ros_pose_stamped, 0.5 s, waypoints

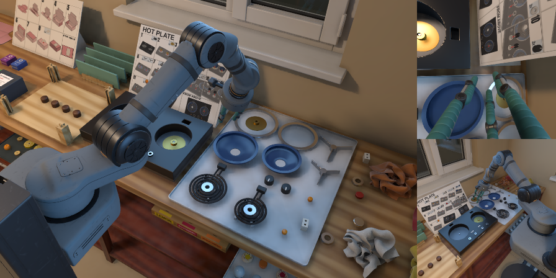R 695 -99 98, 31 33 -89, 64 62 45, 44. Base. Camera -228 -544 982, 62 35 -70, 50 -87 1
pose: {position: {x: 0.6947, y: -0.0986, z: 0.0980}, orientation: {x: 0.379, y: 0.897, z: 0.215, w: 0.080}}
gripper: {position: 0.0436}
base: {forward: 0.0000, left: 0.0000, turn_left: 0.000}

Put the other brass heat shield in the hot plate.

pose: {position: {x: 0.7930, y: -0.1783, z: 0.0585}, orientation: {x: 0.588, y: 0.765, z: 0.211, w: 0.155}}
